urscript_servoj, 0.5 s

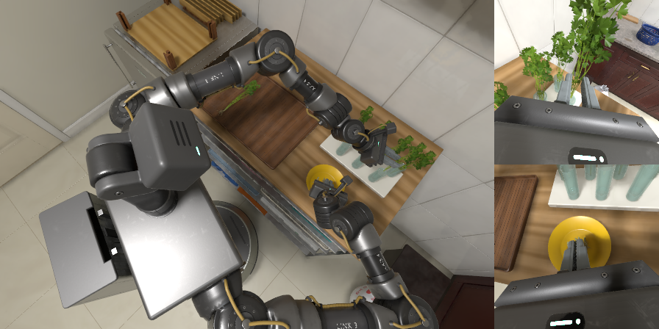R joints 72 36 -86 125 -57 -48 -55, 521 -96 76, 58 39 -72, 56 -83 0, 3. L joints 99 -1 -125 75 -2 -17 -61, 703 -153 186, 60 -69 -42, -76 -65 0, 19. Torso joints 742. Base. Camera 138 -173 919, 18 31 -93, 87 -50 0
servoj([1.2649, 0.6201, -1.4981, 2.1839, -0.9972, -0.8334, -0.9580]) # right
rq_move(248) # right
servoj([1.7358, -0.0135, -2.1746, 1.3092, -0.0381, -0.2943, -1.0621]) # left
rq_move(212) # left
set_torso([0.742])
set_base([0.000, 0.000, 0.0000])

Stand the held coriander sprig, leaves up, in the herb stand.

servoj([1.1998, 0.6323, -1.5196, 2.1465, -0.8784, -0.8633, -1.0898]) # right
rq_move(244) # right
servoj([1.6514, -0.0208, -2.1919, 1.2643, 0.0192, -0.3047, -1.1183]) # left
rq_move(214) # left
set_base([0.000, 0.000, -0.0003])
